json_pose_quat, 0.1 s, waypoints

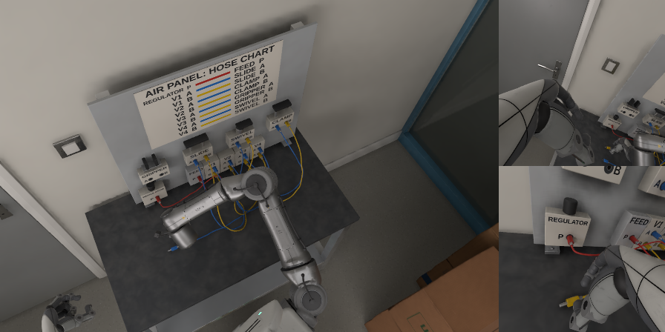R 651 -77 43, 22 25 -94, 72 -70 -1, 13, tips 16 30 122, 18 72 124, 7 47 80, -11 43 71. L 462 279 449, 15 -80 -59, -97 -24 8, 13, tips 16 -30 122, 18 -72 123, 7 -47 80, -11 -43 71. Base. Camera 9 137 1598, 36 -35 -87, -66 -75 2
{"right": {"position": [0.651, -0.077, 0.043], "rotation": [0.072, -0.909, -0.382, -0.152], "gripper": 0.013, "thumb": [0.016, 0.030, 0.122], "index": [0.018, 0.072, 0.124], "middle": [0.007, 0.047, 0.080], "ring": [-0.011, 0.043, 0.071]}, "left": {"position": [0.462, 0.279, 0.449], "rotation": [0.308, 0.712, -0.536, 0.334], "gripper": 0.013, "thumb": [0.016, -0.030, 0.122], "index": [0.018, -0.072, 0.123], "middle": [0.007, -0.047, 0.080], "ring": [-0.011, -0.043, 0.071]}, "base": [0.000, 0.000, 0.000]}

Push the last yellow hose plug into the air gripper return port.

{"right": {"position": [0.653, -0.083, 0.040], "rotation": [0.087, -0.874, -0.456, -0.145], "gripper": 0.014, "thumb": [0.017, 0.029, 0.122], "index": [0.017, 0.072, 0.124], "middle": [0.006, 0.047, 0.080]}, "left": {"position": [0.463, 0.279, 0.448], "rotation": [0.308, 0.713, -0.534, 0.334], "gripper": 0.012, "thumb": [0.017, -0.030, 0.123], "index": [0.018, -0.071, 0.124], "middle": [0.007, -0.047, 0.079], "ring": [-0.011, -0.044, 0.070]}}
